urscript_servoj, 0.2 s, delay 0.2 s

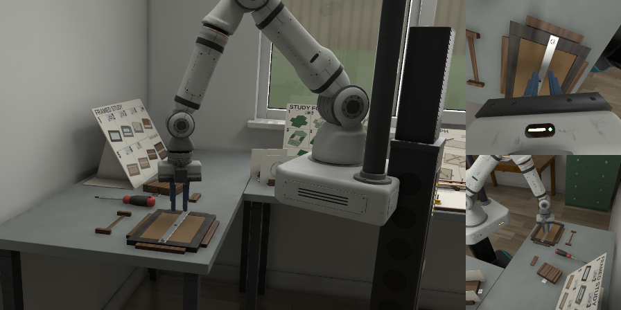R joints -45 41 119 1 20 -90, 377 321 57, -1 0 -100, -72 -69 1, 20. Torso joints 489. Base. Camera -292 1182 450, 50 -84 -22, -85 -52 5
servoj([-0.7871, 0.7182, 2.0762, 0.0256, 0.3557, -1.5680])
rq_move(209)
set_torso([0.489])
set_base([0.000, 0.000, 0.0000])

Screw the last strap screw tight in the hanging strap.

servoj([-0.7075, 0.7021, 2.1191, 0.0048, 0.3331, -2.3514])
